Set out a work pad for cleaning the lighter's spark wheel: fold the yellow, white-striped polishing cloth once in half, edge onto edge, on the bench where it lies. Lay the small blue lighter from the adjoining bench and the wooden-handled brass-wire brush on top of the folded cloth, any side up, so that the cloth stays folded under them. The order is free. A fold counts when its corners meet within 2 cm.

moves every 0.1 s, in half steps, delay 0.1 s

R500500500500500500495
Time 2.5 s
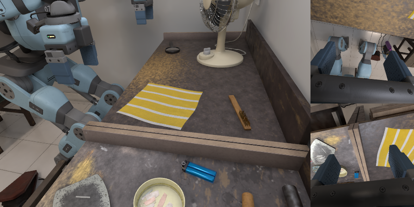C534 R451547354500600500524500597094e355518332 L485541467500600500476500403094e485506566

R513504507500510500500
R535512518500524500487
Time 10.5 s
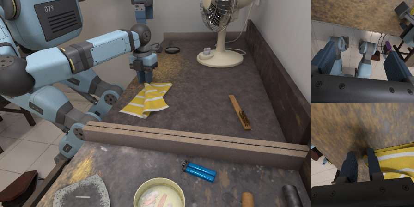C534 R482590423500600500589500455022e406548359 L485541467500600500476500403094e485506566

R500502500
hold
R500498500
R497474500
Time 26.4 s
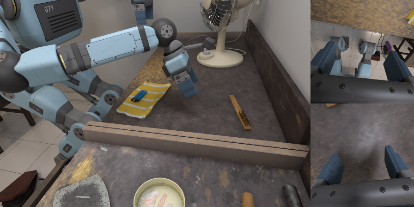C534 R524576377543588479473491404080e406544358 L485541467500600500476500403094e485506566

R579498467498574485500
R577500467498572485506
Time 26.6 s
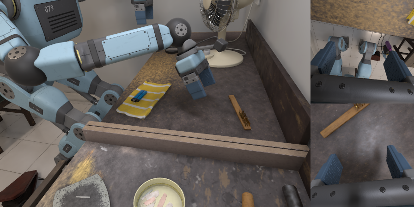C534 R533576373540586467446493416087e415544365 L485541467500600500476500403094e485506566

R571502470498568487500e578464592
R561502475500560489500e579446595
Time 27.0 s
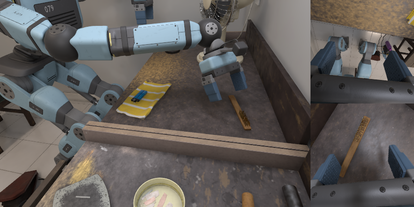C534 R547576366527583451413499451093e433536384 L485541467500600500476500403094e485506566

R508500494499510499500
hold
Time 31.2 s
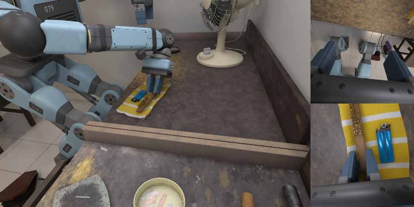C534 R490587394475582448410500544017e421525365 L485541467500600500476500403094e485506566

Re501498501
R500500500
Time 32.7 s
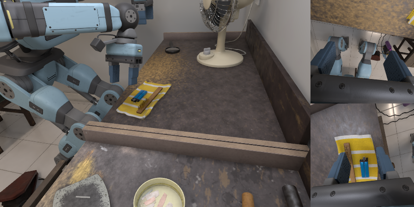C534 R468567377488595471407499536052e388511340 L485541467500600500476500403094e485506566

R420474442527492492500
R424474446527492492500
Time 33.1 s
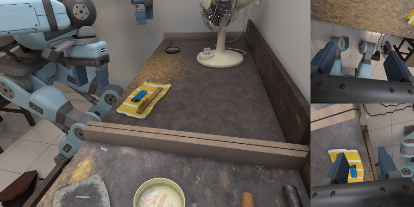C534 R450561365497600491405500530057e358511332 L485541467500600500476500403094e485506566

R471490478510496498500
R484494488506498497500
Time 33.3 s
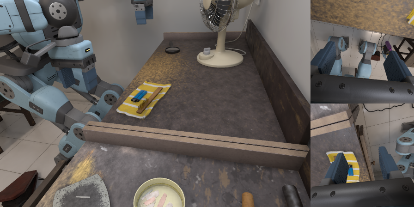C534 R444559361499600497404500529060e350511332 L485541467500600500476500403094e485506566

R494498495503500500500
hold
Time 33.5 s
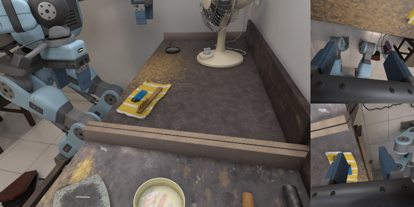C534 R442558360500600500404500528060e346511331 L485541467500600500476500403094e485506566

R500500500
hold
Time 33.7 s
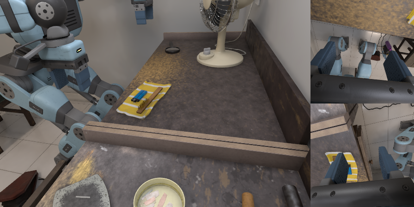C534 R442558359500600500404500528060e346511331 L485541467500600500476500403094e485506566

hold
hold
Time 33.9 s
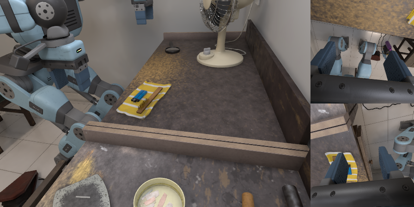C534 R442558359500600500404500528060e346511331 L485541467500600500476500403094e485506566

hold
hold
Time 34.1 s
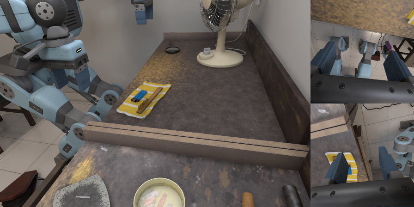C534 R442558359500600500404500528060e346511331 L485541467500600500476500403094e485506566

hold
hold
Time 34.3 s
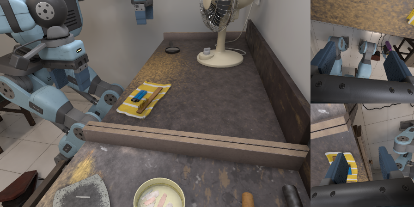C534 R442558359500600500404500528060e346511331 L485541467500600500476500403094e485506566

hold
hold
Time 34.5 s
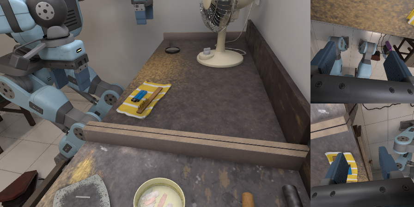C534 R442558359500600500404500528060e346511331 L485541467500600500476500403094e485506566

done
